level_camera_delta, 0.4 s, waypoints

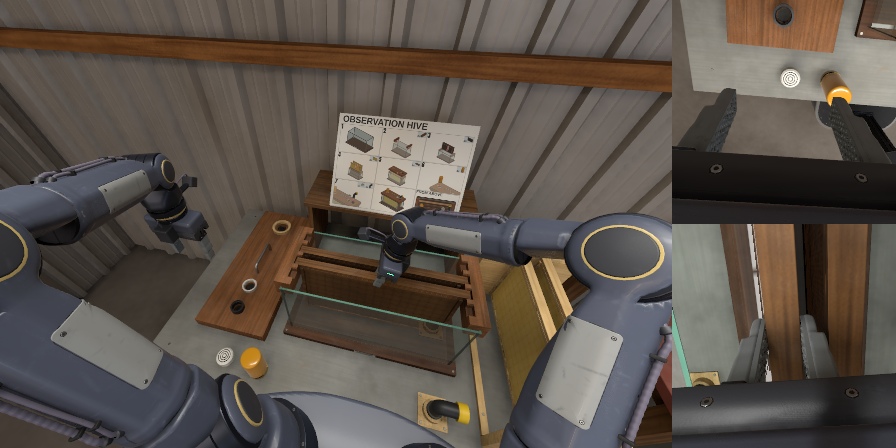R 119 609 400, -20 98 4, 23 1 97, 25. L -347 488 399, -1 100 0, 97 0 -23, 74. Base. Camera 891, 0 71 71, 100 0 0

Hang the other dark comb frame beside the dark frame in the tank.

R499501499500500500514 L500500500 B500500500
